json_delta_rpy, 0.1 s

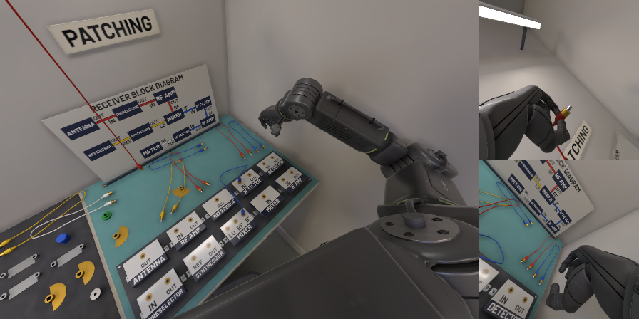R 501 -287 1053, 4 -17 -99, 97 26 0, 12, tips 15 22 91, 14 57 92, 5 37 62, -8 34 56, -18 32 50. L 535 128 1448, 62 -44 -64, -53 37 -77, 1, tips 15 -28 90, 16 -47 91, 5 -38 53, -9 -36 47, -19 -35 43. Base. Head -22 51. Camera 124 -28 1453, 58 -23 -78, -37 -93 0

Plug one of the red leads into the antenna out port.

{"right": {"grip": 0.16}, "left": {"position": {"x": -0.8, "y": 1.8, "z": -3.7}, "grip": 0.00}}
